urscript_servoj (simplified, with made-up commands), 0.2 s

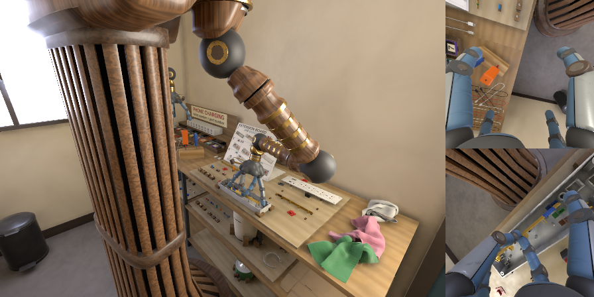R joints 62 45 -115 109 59 -96 71, 388 -147 58, -37 3 -93, 90 -21 -37, 0, tips 0 -8 180, 121 0 175, 0 9 179, -121 0 175. L joints 95 60 -85 129 69 -112 77, 452 480 345, 0 0 -100, -67 -75 0, 195, tips 0 110 179, 110 0 179, 0 -110 179, -110 0 179. Torso joints 509. Camera -393 -626 677, 72 58 -37, 63 -78 0
right: servoj([1.0908, 0.7831, -2.0121, 1.8967, 1.0357, -1.6839, 1.2469])
right: rq_move(255)
right: set_thumb([0.000, -0.008, 0.180])
right: set_index([0.121, 0.000, 0.175])
right: set_middle([0.000, 0.009, 0.179])
right: set_ring([-0.121, 0.000, 0.175])
left: servoj([1.6522, 1.0511, -1.4785, 2.2564, 1.1993, -1.9532, 1.3463])
left: rq_move(0)
left: set_thumb([0.000, 0.110, 0.179])
left: set_index([0.110, 0.000, 0.179])
left: set_middle([0.000, -0.110, 0.179])
left: set_ring([-0.110, 0.000, 0.179])
set_torso([0.509])

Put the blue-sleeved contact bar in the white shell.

right: servoj([1.0899, 0.7823, -2.0163, 1.8884, 1.0380, -1.6770, 1.2285])
right: set_thumb([0.000, -0.002, 0.176])
right: set_middle([0.000, -0.001, 0.174])
right: set_ring([-0.121, 0.000, 0.174])
